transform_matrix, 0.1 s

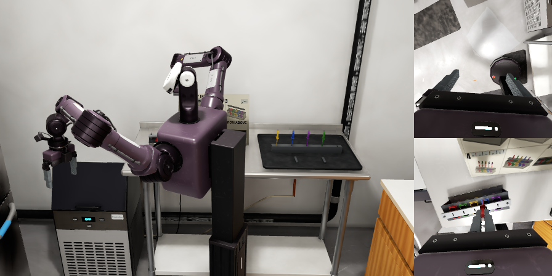R 383 -536 266, -1 1 -100, -92 -39 0, 6. L 429 354 290, 2 5 -100, -5 -100 -6, 110. Base. Camera -600 1332 1067, 37 -82 -42, -91 -41 0
right matrix: 0.389 -0.921 -0.007 0.383 -0.921 -0.389 0.005 -0.536 -0.008 0.005 -1.000 0.266; gripper: 0.006
left matrix: 0.999 -0.051 0.019 0.429 -0.052 -0.997 0.054 0.354 0.016 -0.055 -0.998 0.290; gripper: 0.110
base: 0.000 0.000 0.000

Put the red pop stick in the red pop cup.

right matrix: 0.389 -0.921 -0.006 0.388 -0.921 -0.389 -0.005 -0.529 0.002 0.007 -1.000 0.269; gripper: 0.000
left matrix: 0.999 -0.043 0.011 0.433 -0.043 -0.998 0.042 0.361 0.009 -0.043 -0.999 0.285
base: 0.020 0.029 0.076
